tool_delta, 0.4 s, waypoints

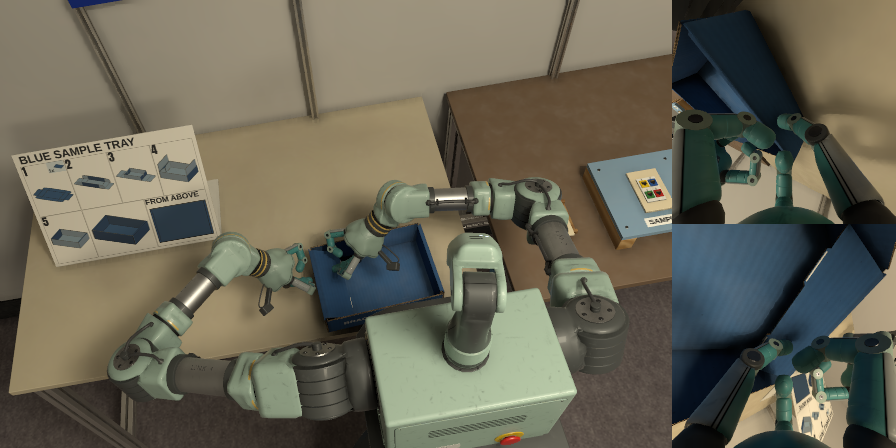R -101 1277 714, -61 76 -23, -72 -65 -25, 12, tips 0 4 145, 16 9 108, -17 9 108. L -169 1276 684, 56 81 16, -78 58 -23, 10, tips 0 0 147, 16 -9 108, -17 -9 108. Base. Camera 1335, -7 84 55, 100 8 0

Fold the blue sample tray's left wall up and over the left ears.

R505498508499496505502t500491505i500500500m500500500 L499494508499504505499i500500500m500500501 B500500500
